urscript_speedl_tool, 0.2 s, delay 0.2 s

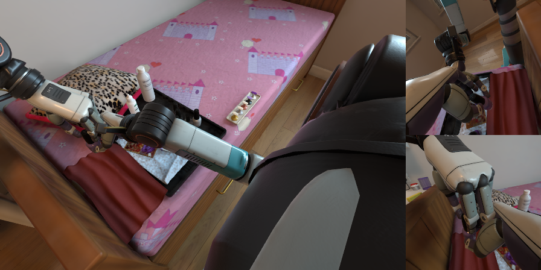R -282 423 283, -67 69 -28, -42 -4 91, 22, tips 15 29 121, 24 68 123, 6 65 123, -8 28 64, -17 31 57. L -284 378 279, -7 100 2, -100 -7 5, 28, tips 15 -26 122, 23 -69 123, 6 -69 123, -9 -31 78, -18 -32 70. Camera 614, 0 81 59, 100 0 0

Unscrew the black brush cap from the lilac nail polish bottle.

speedl(in_tool([0.000, 0.000, 0.000, 0.00, 0.00, 0.00]), a=5) # right
rq_move(234) # right
set_thumb([0.000, 0.000, 0.000]) # right
set_index([0.000, 0.000, 0.000]) # right
set_middle([0.000, 0.000, 0.000]) # right
set_ring([0.000, 0.000, 0.000]) # right
set_little([0.000, 0.000, 0.000]) # right
speedl(in_tool([0.000, 0.000, 0.000, 0.00, 0.00, 0.00]), a=5) # left
rq_move(192) # left
set_thumb([-0.001, -0.024, 0.000]) # left
set_index([0.000, 0.013, 0.000]) # left
set_middle([0.000, 0.021, 0.000]) # left
set_ring([0.000, 0.000, 0.000]) # left
set_little([0.000, 0.000, 0.000]) # left
